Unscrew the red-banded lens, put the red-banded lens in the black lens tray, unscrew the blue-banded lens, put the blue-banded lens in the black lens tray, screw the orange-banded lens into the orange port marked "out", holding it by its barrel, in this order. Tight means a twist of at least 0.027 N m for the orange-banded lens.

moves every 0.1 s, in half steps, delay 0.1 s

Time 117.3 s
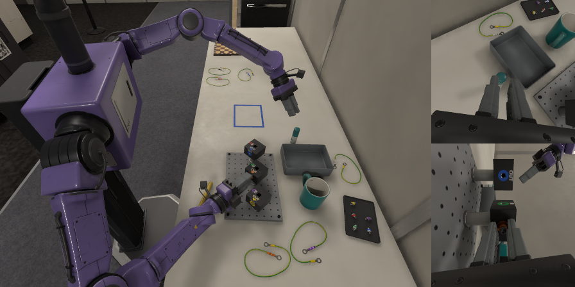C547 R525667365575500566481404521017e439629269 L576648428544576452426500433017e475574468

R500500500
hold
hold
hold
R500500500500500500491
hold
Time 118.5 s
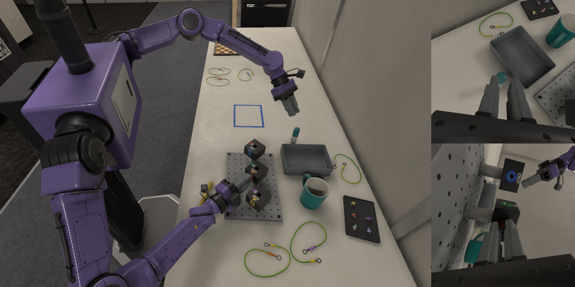C547 R525667365575500566477406525011e439629269 L576648428544576452426500433017e475574468

R500500502600500592500
R500500500602500592500
R500500500602500592500
R500500500602500592500e500502500
R500500500603500590500
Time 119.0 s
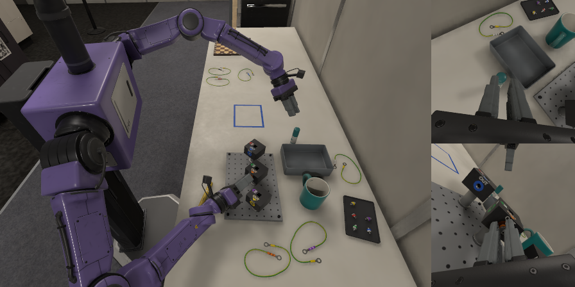C547 R525667365575500566542422453011e440628269 L576648428544576452426500433017e475574468

R500500502602500592500
R500500502604500593500
R500500502604500593500
R500500502602500592500
R500500502602500592500
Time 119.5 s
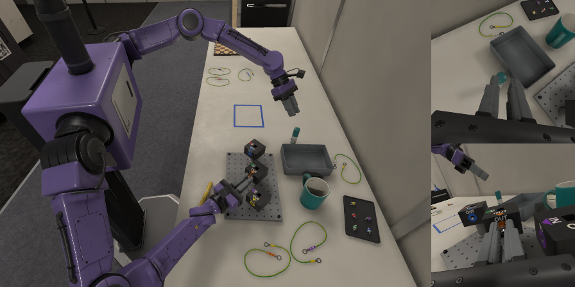C547 R525667365575500567566515426011e440628269 L576648428544576452426500433017e475574468

R500500502602500592500
R500500502602500592500e498502501
R500500502602500592500
R500500502602500592500
R500500502584500575500
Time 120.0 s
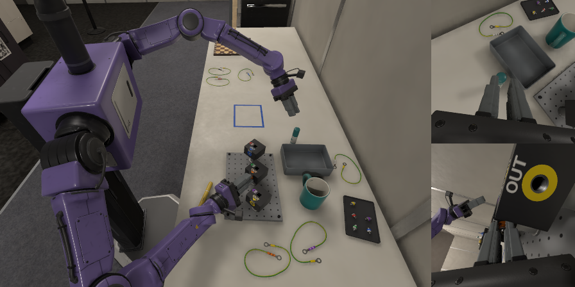C547 R525667365575500567524593473011e441628269 L576648428544576452426500433017e475574468

R500500502550500546500
hold
hold
R500500502500500500500
hold
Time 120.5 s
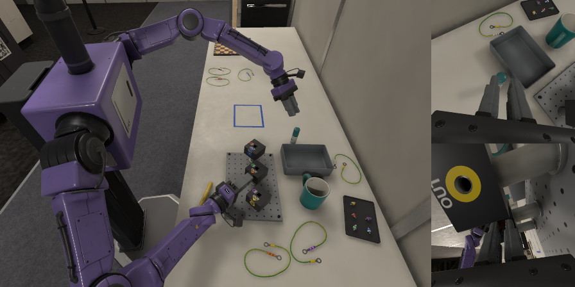C547 R525667365575500566491599510011e441628269 L576648428544576452426500433017e475574468

hold
R500500502500500500506
hold
hold
hold
R500498498480500482500
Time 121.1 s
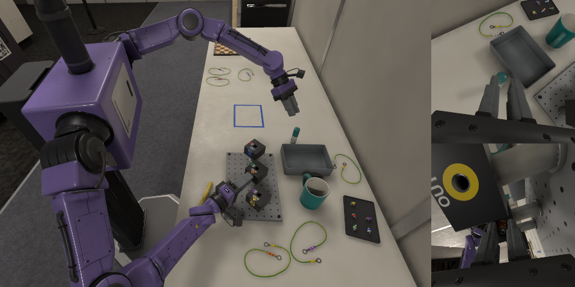C547 R525667366575500566491599511017e441628269 L576648428544576452426500433017e475574468

R500498498448500454500
R500498500417500427500
R500500500402500413500e496504501
R500500500398500408500
R500500500398500408500
